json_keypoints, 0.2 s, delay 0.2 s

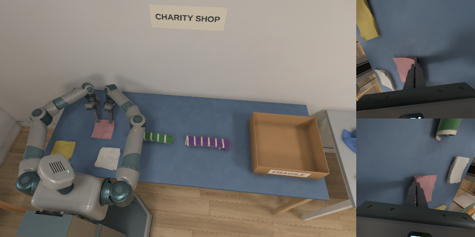R 628 42 858, -46 13 -88, -89 -1 46, 3. L 627 140 858, -46 -12 -88, 88 0 -47, 3. Base. Camera -158 -568 2245, 53 7 -85, 11 -99 -2
{"right": {"points": [683.4, 26.8, 964.0, 638.6, 42.0, 853.1, 618.1, 41.9, 863.8]}, "left": {"points": [682.9, 155.3, 963.2, 637.3, 140.4, 852.6, 617.3, 140.3, 863.2]}, "base": [0.0, 0.0, 0.000]}

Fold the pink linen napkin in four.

{"right": {"points": [705.6, 27.2, 951.6, 657.0, 42.3, 842.2, 635.9, 42.2, 854.3]}, "left": {"points": [705.7, 156.0, 951.4, 654.8, 141.0, 843.3, 637.5, 140.9, 853.3]}, "base": [-0.1, 0.2, 0.000]}
